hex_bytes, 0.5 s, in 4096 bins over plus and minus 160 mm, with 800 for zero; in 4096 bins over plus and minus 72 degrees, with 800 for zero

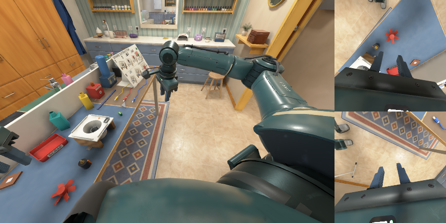R -12 323 448, -10 98 18, -48 -21 85, 36. L -431 325 124, 0 100 0, -91 0 -42, 39. Base. Camera 1406, 0 69 72, 100 0 0

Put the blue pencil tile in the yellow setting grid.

800800800800800800AD4800800800800800800A659EE63A8A3
